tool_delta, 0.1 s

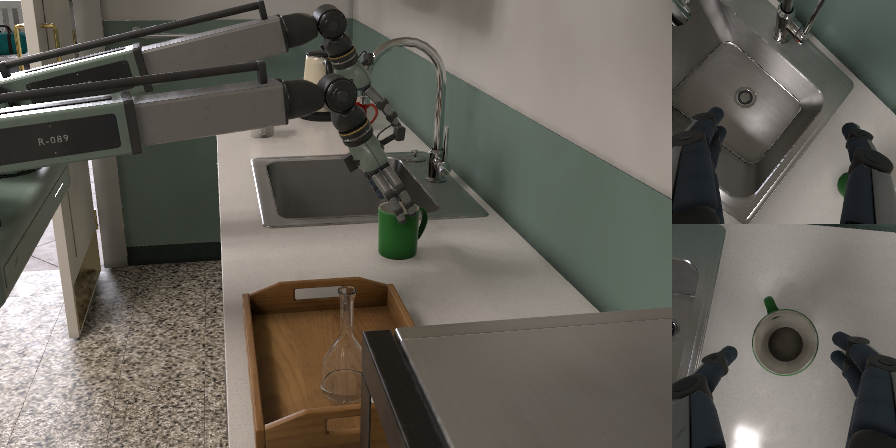R 110 473 1332, 44 89 15, 33 0 -95, 105, tips 0 -62 145, 12 61 147, -12 61 147. L 77 384 1625, 37 90 22, 72 -13 -68, 126, tips 0 75 145, 12 -73 147, -12 -74 147. Camera 582, 0 36 93, 100 -1 0

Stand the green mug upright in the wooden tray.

R496501525500500500494t500504500i500496500m500496500 L500500500t500500500i500500500m500500500
